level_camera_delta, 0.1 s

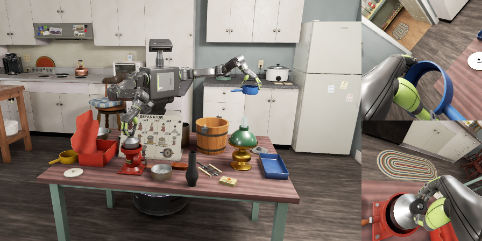R -282 519 1417, 0 100 -1, -69 0 -73, 26, tips 11 24 124, 25 65 125, 6 65 125, -10 43 56, -22 42 51. L 517 349 1941, 0 100 0, -90 0 43, 96, tips 16 19 120, 22 -110 122, 4 -109 125, -12 -105 123, -28 -103 103. Base. Camera 748, 0 30 95, 100 -1 0

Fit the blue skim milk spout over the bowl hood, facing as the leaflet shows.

R501500499500501500485t512525493i497487496m500489496r500500500l500500500 L502501499500500500500t497486503i499518505m500512502r500507501l500500500 B500500500
